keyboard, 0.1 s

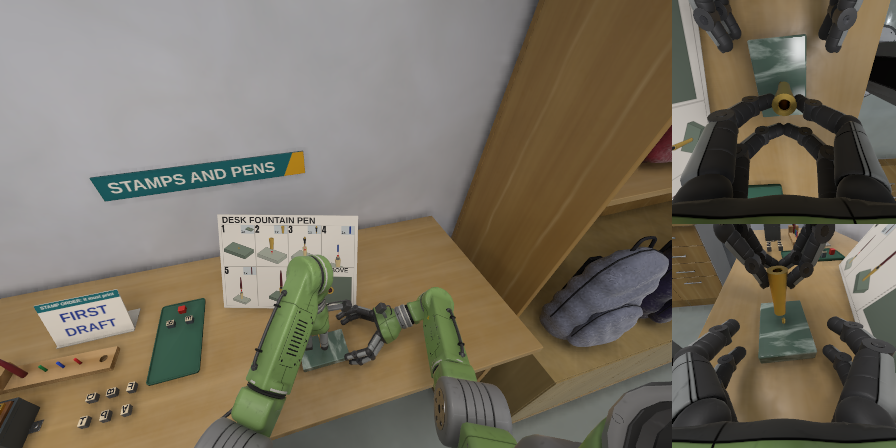R 30 738 375, -91 37 -17, -18 0 98, 97, tips 18 -57 146, 18 56 146, -18 56 146, -18 -57 146. L -53 695 354, 0 100 0, 16 0 -99, 16, tips 18 16 146, 18 -16 146, -18 -6 142, -18 5 142. Base. Camera 792, 0 66 75, 100 0 0

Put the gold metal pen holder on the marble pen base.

R> a2 f1 w1 L> x15
